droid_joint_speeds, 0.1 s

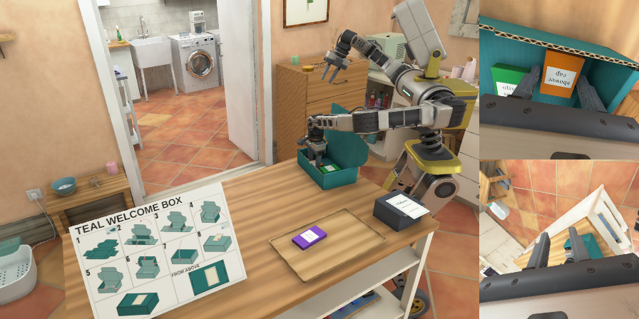R joints 130 71 -95 123 101 -91 -38, 393 -268 324, 44 7 -90, -90 0 -44, 32. L joints 90 12 -110 78 94 -70 -94, 478 27 20, 0 0 -100, 35 -94 0, 61. Torso joints 438. Base. Camera 681 1349 800, 9 -86 -49, -100 -7 -6

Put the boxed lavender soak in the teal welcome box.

[0.00, 0.00, 0.00, -0.01, 0.00, 0.00, -0.01, 0.71, 0.37, 0.12, 0.31, 0.19, 0.23, -0.44, 0.01, 0.38, -0.001, 0.000, 0.000, 0.00]
